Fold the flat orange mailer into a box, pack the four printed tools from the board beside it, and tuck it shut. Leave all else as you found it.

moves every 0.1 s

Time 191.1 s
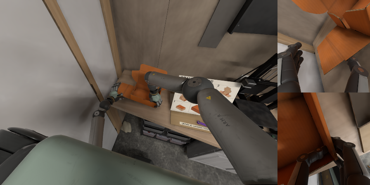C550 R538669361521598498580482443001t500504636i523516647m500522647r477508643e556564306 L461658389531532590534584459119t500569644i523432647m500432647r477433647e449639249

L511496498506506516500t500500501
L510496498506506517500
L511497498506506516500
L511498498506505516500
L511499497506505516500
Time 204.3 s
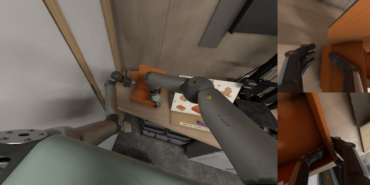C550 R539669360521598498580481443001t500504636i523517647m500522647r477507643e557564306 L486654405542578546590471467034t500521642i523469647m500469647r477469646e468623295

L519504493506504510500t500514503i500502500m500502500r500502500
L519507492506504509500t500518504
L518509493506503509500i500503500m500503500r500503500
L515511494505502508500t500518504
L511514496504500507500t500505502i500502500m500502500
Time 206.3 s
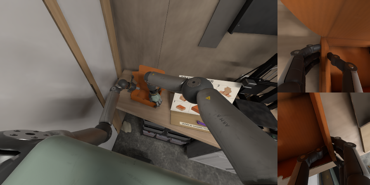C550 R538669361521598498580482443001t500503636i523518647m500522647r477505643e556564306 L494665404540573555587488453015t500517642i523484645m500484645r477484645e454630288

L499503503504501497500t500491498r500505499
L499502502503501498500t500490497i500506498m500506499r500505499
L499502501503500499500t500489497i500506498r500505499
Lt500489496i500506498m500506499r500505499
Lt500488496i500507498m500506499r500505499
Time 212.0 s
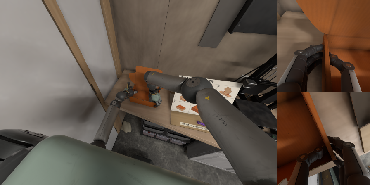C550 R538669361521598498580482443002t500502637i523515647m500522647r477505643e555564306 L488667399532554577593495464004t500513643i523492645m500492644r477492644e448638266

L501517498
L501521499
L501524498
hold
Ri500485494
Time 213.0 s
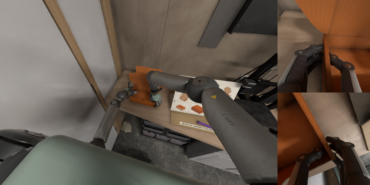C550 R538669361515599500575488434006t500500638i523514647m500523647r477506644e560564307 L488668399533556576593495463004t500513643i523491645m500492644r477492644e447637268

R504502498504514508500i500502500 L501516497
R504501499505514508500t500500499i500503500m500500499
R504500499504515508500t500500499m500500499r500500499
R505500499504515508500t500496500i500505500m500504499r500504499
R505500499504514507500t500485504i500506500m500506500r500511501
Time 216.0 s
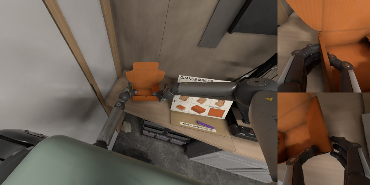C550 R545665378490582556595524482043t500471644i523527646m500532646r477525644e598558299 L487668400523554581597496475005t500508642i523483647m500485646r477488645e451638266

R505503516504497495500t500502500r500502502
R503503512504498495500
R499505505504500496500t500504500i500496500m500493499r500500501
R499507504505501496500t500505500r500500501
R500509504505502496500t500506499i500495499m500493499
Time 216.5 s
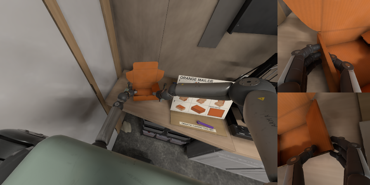C550 R546666382496579561597517484042t500472644i523526646m500531647r477523644e595560301 L487668400526553580596495472006t500510643i523483646m500486645r477490644e450638267

R500510504505502496500t500507498i500497499m500495499r500500501e496514500
R501510504505501497500t500508498i500497499m500495499r500500501e500516498
R502511504506501497500t500508498r500499502
R502512503506501496500t500509498i500496499m500494499
R503512503507500495500e495514500
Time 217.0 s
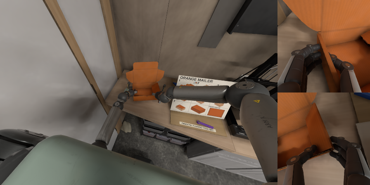C550 R547666382502575567597514481041t500472644i523525646m500530647r477523643e594564301 L487668401526553580596495472006t500510643i523483646m500486645r477490644e450638267

R504512502507500495500t500511497i500496499m500494499r500498502e497514499
R504512503505500496500e498511499
Rt500513497i500495499m500493499r500498502e497508500
hold
Rt500515496i500495499m500493498r500497502
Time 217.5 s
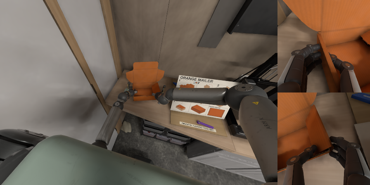C550 R547666382506571570597513479039t500472644i523523646m500529647r477522643e595566300 L487668401526553580596495472006t500510643i523483646m500486645r477490644e450638267

R503511503
Rt500516496i500495499m500492498r500496502
Rt500517495i500494498
hold
Rt500518495i500494498m500491498r500495501
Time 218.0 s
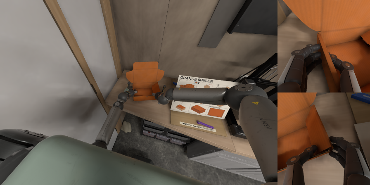C550 R547666382506572570597513479038t500473643i523523646m500528646r477522643e595566300 L487668401526553580596495472006t500510643i523483646m500486645r477490644e450638267

R503511503503497497500t500519494i500493498
L503514496
R503509501t500520494m500490498r500494501 L503511496
R503508499 L503508496
R501506498t500517494i500494498m500491497r500494501 L503506496
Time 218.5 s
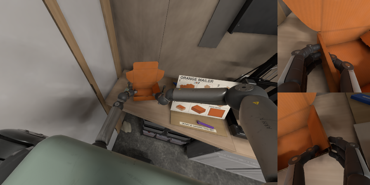C550 R547666380507571570597511479029t500479642i523520645m500525646r477521643e595566299 L487668400527553580596495472006t500510643i523483646m500486645r477490644e450638266

R500506495502498499500 L502504495
R497506491502500499500t500516494i500494498m500491497 L500504495
R492506485502502499500t500513495i500494498m500491497r500492500 L498505494
R487506479502504499500t500516494i500489497m500486496r500487498 L494505492502505500500
R482506476501505500500 L491506492
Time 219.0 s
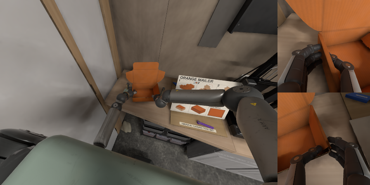C550 R545666374513570570595510472018t500488639i523517645m500524646r477520643e593568298 L486667397528552581595496469005t500511643i523485646m500488645r477491644e448638263

R479506475501506500500t500514495i500488497m500485496 L490506493501502500500
R477506475501506500500i500489496m500485495r500487498 L490506495i500516494m500513495
R476506474501506500500 L490506496
R475506474501506501500t500513494i500491496m500487495 L490507496501499501500t500474485i500513496m500511496
R475505475501505501500 L491507497501497501500
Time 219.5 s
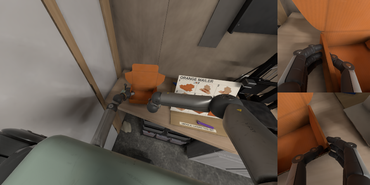C550 R537666364524571567590510457014t500491639i523515645m500522646r477520644e587579298 L481667394531552579594495467005t500512643i523488646m500490645r477492644e444638261

R476505478501504501500 L492507498t500475486i500515494m500513495r500510496
R479505481502504500500 L492507498
R482505483502503500500 L493506498501498500500
R485505486502501500500 L495505498501498500500m500514494r500512495
R488505489 L496505499
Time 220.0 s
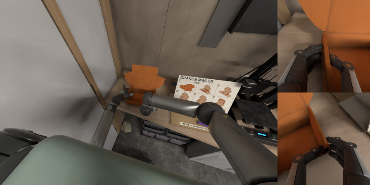C550 R531666357531571563585510448013t500492639i523515645m500522646r477520644e578590296 L479668393530552580594496468004t500511642i523489646m500490645r477491645e443639258

R490505491
hold
hold
R501501491503494501500 L500507502
R508499489504490502500t500507497i500494498m500491497r500491498
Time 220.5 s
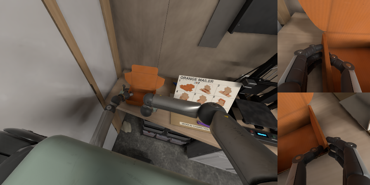C550 R531666356528571564586512450014t500490639i523514644m500521646r477519644e579590296 L479668392531551580594495467004t500512643i523490646m500490645r477491644e443639258

R509498491504489502500t500503499i500499500m500498500r500497500 L499508501
R507497492505489501500t500502499i500502501m500502501r500503501 L498509502
R505498493505489502500t500504498i500503500m500503500
R504498494504489502500i500502500m500502500
R504497495504489502500m500502500r500504502 L496508503
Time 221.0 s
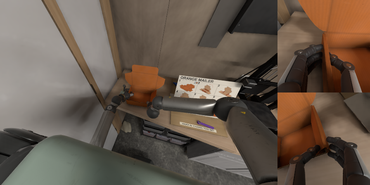C550 R533665356515571569589520459024t500482642i523516645m500523646r477517643e591581296 L480668392530552580594495467004t500512643i523490646m500491645r477492644e444639258

R505495495504490503500t500507496i500503500m500503500r500507502
R506495495504490503500t500501498i500508501m500507500r500513503
R507495495504491504500t500501499i500505501m500503500
R507495497502492505500t500495500i500507501m500505500r500511502
R507494499501493505500t500494502i500505501m500502501r500504501
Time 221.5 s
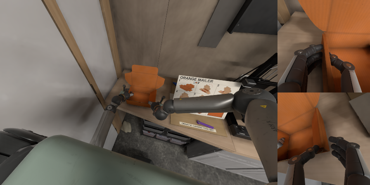C550 R536662355500569572591530471033t500477642i523523646m500528646r477531646e600567296 L479668393530552580595496468004t500512643i523490646m500491645r477492644e443639258

R508494499501493505500t500489502i500508501m500506501r500505501e518480493
R508493498501493505500t500490503i500505501m500503501r500502501e522484490
R509492499501493505500t500487502i500507501m500506500r500505501e522487488
R510491501500492505500t500493501i500503500m500503500r500502500e522488486
R509489502500491504500t500495500i500505500m500505500r500505500e525491483
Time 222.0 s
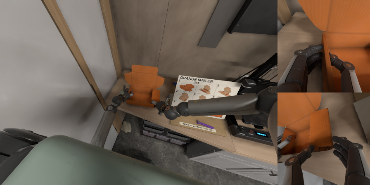C550 R541658355484568572591538484053t500464645i523531647m500535647r477535647e611559291 L479669393529552581595496469004t500512643i523490646m500491645r477492644e444639258

R510488505499489503500t500499500m500503500r500503500e526495480
R510488508498488502500t500496500i500506500m500506500r500506500e524497480
R511487513498487501500t500498500i500503500m500503500r500503500e521498481
R511489520498486501500t500495500i500506500m500505500r500506500e514501486
R510492527497486501500t500493500i500508500m500507500r500508500e506500494
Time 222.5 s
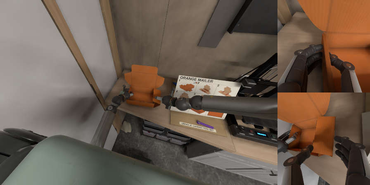C550 R546652362466569563591541504063t500461645i523538647m500541647r477542647e622558281 L479668393529552581595496469004t500512643i523490646m500491645r477492644e444639258

R508495532496489501500t500493500i500508500m500507500
R507498534497492501500m500504500r500503500
R504501530497496501500t500497500m500501500
R502502523m500499500r500498500
R500501513499500500500
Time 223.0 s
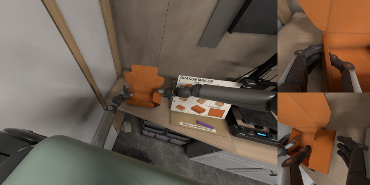C550 R549652377458572556590543511073t500455645i523544647m500545647r477546647e618558285 L479668393529552581595496469004t500512643i523490646m500491645r477492644e444639258

hold
hold
hold
R499502501502507502500
R498505502503514505500
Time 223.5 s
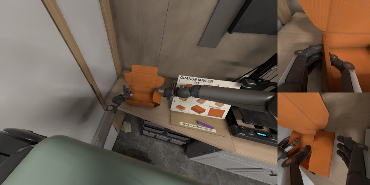C550 R549652377461570560589545506073t500455645i523544647m500545647r477545647e617559285 L479668393529552581595496469004t500512643i523490646m500491645r477492644e444639258

R497507502504516506500
R497506503504516505500
R497506503504516505500
R497506504505516505500t500501500i500499500m500499500r500499500
R496508505508513502500t500502500
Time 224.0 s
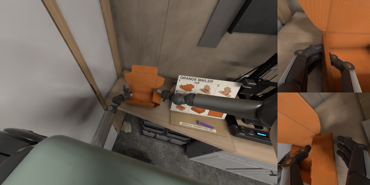C550 R548656380475561575583554484072t500455645i523544647m500545647r477545647e617568284 L479668393529552581595496469004t500512643i523490646m500491645r477492644e444639258

R494510506511510499500t500508500i500496500m500496500r500496500
R492510505510507498500t500502500i500497500m500498500r500498500
R490508504507505498500t500503500i500495500m500496500r500496500
R487507503504503497500t500503500i500495500m500495500r500495500
R485506502502501495500t500504500i500495500
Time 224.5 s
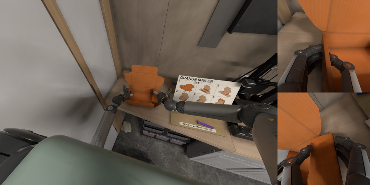C550 R544660382485551585584552483063t500460645i523538647m500540647r477540647e610578287 L479668393529552581595496469004t500512643i523490646m500491645r477492644e444639258

R484505503500501492500t500505500i500495500m500501500r500495500
R484506503498500488500t500505500i500495500r500500499
R485508503497500485500t500505500i500495500
R487509502496500483500t500506499i500497500m500496500r500496500
R489510501496500483500t500517496i500492499m500488499r500490499
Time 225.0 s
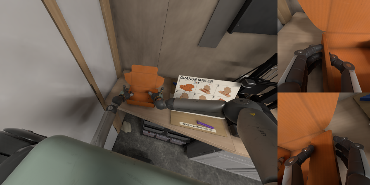C550 R537664384499556583594529482058t500464645i523534647m500539647r477538646e599579293 L479669393529552581595496469004t500512643i523490646m500491645r477492644e444639258

R494510500496500484500t500529491i500486497m500482497r500484498
R498510499497500488500t500532489i500484496m500484497r500483497
R499508499498500493500t500529489i500481495m500483496r500480496
R500505500498500495500t500518493i500483496m500484496r500479495
R499505499498500496500t500511497i500485497m500486497r500481496
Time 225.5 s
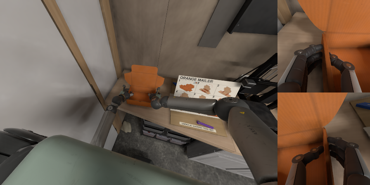C550 R537667384510558581597511480008t500493637i523516643m500519643r477521644e592581296 L478668393528552581595496469004t500512643i523490646m500491645r477492644e443639258

R497504499499500498500i500487497m500488497r500483496
R497504499499499498500t500508498i500488497m500490498
R497505499499499498500
R498505499t500510497i500487497m500489498r500485496
R499505499499500500500t500511496i500486496m500489497
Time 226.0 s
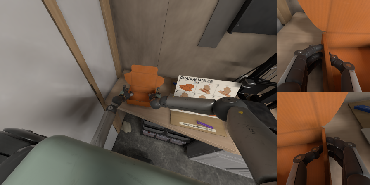C550 R538667384512558581598506480005t500493639i523513644m500515644r477517645e591581297 L479669393528552581595496469004t500512643i523490646m500491645r477492644e444639258

R499506499t500512495i500485495m500488496r500484495
R499506499t500514494i500485494m500488495r500484494
R499506499m500488496
R500506499t500514494
hold
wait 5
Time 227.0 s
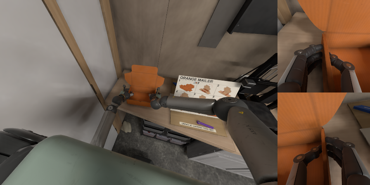C550 R539667384513558581598506480004t500492640i523511644m500513645r477515645e591581297 L479669393528552581595496469004t500512643i523490646m500491645r477492644e444639259

R500510499501499499500t500510497i500488496m500491497r500486495
R500513499502499498500t500508498i500489496m500492497r500488495
R500517499502500498500t500511495i500493498m500495498r500493498
R500522499502500498500t500510495
R500525499503499498500t500509496i500494498m500496499r500494499
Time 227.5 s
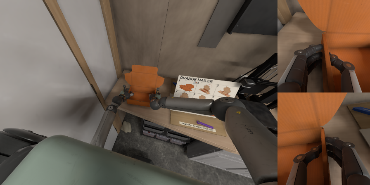C550 R539668385514556581598504480005t500492641i523512645m500514645r477515645e590582298 L479669394528551581595496469004t500512643i523490646m500491645r477491644e444639260

R500527499504499498500i500494498m500496499
R501529498t500508497m500496499r500494498
R501530498t500507497r500494498
R501530498m500496499
hold
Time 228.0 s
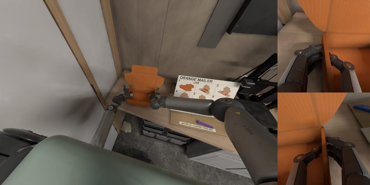C549 R539669385514558580598505480005t500492641i523513645m500515645r477516645e590583298 L479669395528551581595496469004t500512643i523490646m500491645r477491644e444639261

Ri500494498
hold
hold
hold
R501522498 L498512501t500479489i500511495m500511495r500508497
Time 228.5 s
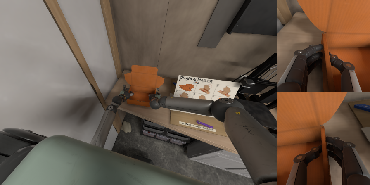C550 R539669385514558580598505480005t500492641i523513645m500515645r477517645e590583298 L479669395528551581595496469004t500512643i523490646m500491645r477491644e444639261

R501516498 L498516501t500481491i500510495m500509496r500507497
R501510499 L498520501t500483492i500508496m500508497r500506498
R500505499 L497523501t500484493m500507497r500505498
R500505499t500508497i500492498m500495498r500493498 L497525501t500485494i500507497r500505499
R499505500 L497527501t500485494m500506498r500504499
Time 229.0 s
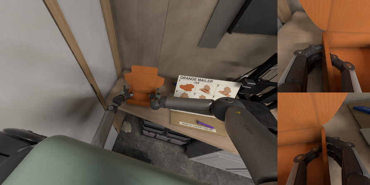C550 R539668384514557581598503480006t500491641i523513646m500515645r477515645e590582298 L479670394528552581595495470005t500513643i523490645m500491645r477491644e444639260

Lt500486494i500506498
hold
Lm500505498
Rt500510496i500491497m500495499r500493498 Lt500486494r500504499
hold
Li500505498
Rt500513494i500489496m500492498r500490497 Lt500483493i500507498m500507498r500506498
R500505500t500521487i500484493m500487495r500485494 L498518500t500476486i500512495m500512495r500510495
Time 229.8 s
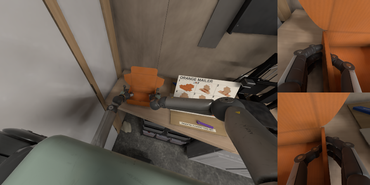C550 R539668384515557581598503480005t500492642i523513646m500514646r477515646e590582298 L479671394528553580595495470005t500513643i523490645m500490645r477491645e445639260

R500504500t500522487 L498513500t500475486r500511495
R500503500t500523486i500483493m500487495r500485494 L498508501t500474485i500513494m500513494e495501496
R500502499 L498504501
R498502498505502499500 L497503503503502500500
R495502497505503499500 L495503506503504500500
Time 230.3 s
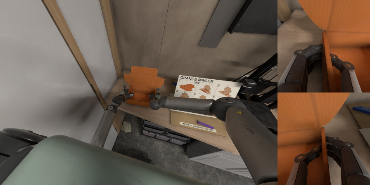C550 R539668383516557581598503479004t500492642i523512646m500514646r477515646e590582296 L479670393529553580595495469004t500512643i523490645m500491645r477491644e443639259

R493502496505504499500 L494503508503505500500
R493502495505504499500t500518490i500487495m500490496r500488496 L493503507502504499500t500480490i500510496m500510496r500508497
Rt500506497i500495498m500497499r500496499 L494504504502503499500t500493497i500504499m500503499r500503499
R498502497504501499500t500499500i500500499m500501500r500501500 Lt500501500i500499500m500499500r500499500
Ri500501500
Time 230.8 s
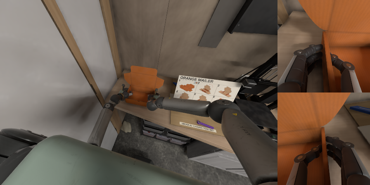C550 R537668381521556580596503473006t500491642i523513647m500515646r477515646e588585296 L477670395533553578593495464006t500514644i523489645m500490645r477491645e440638262

R499503499m500501500 L498504501i500499500m500499500r500499500
Rt500499500i500501500r500501500 Lt500500499i500499500m500499500r500499500
Rt500498500i500501500m500502500r500502500 Lt500501500i500498500m500498500r500498500
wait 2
Rt500498500i500502500m500499500r500500499 Lt500500499
Rt500496501m500499500r500499500
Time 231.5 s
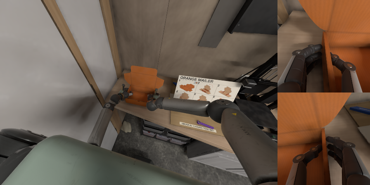C550 R536667382521555581596503473011t500488642i523516647m500517646r477518646e587585296 L477670395533553578593496464011t500516644i523487645m500487645r477488645e440638262

Rt500495502
R500503498t500493502i500502500m500502501r500501501 Lt500501500i500499500m500499500r500499500
R500498498t500492502i500504500m500505501r500504501 L498498501t500506501i500494501m500494501r500494501
R499491498t500496501i500502500m500502500r500501500 L498491500t500504501i500496501m500495501r500495501
R499480496t500494501i500504500m500504500r500504500 L498478498t500507501i500493501m500493501r500492501
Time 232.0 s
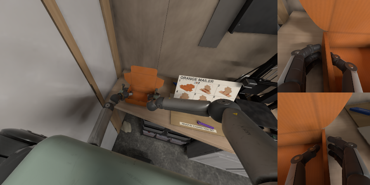C550 R536666381521554581596503474022t500480645i523519647m500519647r477520647e588584295 L477669395533553578593496464018t500519644i523483646m500484646r477484645e440638261

R499470493t500498500i500501500m500501500r500501500 L498469494t500503501i500497500m500496500r500496501
R499465489t500495500i500504500m500504500r500504500 L498464490t500506501i500494500m500494500r500493501
R499467489t500493500i500507500m500507500r500506500 L498467488t500508500i500492500m500492500r500492500
R500480493t500493500r500506500 L499480492t500507500r500493500
L500493498
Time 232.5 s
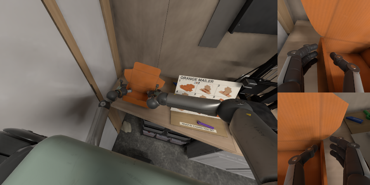C550 R536651377521553582596503474035t500473645i523526647m500526647r477525647e595582294 L476654391533551579593496463035t500527644i523474646m500474646r477475646e439638259

R500500500 L500499501500500500500
Rr500501500 L500500500r500499500
R500499499
Lm500501500r500501500
L501505498m500500501r500500501
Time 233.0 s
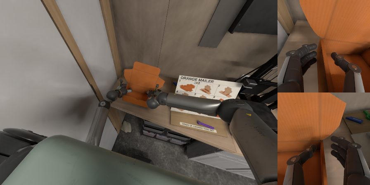C550 R536651377521553582596503474039t500471645i523528647m500527647r477527647e595582293 L476654391533551579593496463039t500530644i523472646m500473646r477473646e440638259

L501514499t500496500i500502500m500502500r500502500
L500520499t500498500
L500521499t500496501i500504501m500505500r500505500
L501520498t500496500i500504500m500505500r500505500
L501517498t500496500i500505500m500505500r500505500
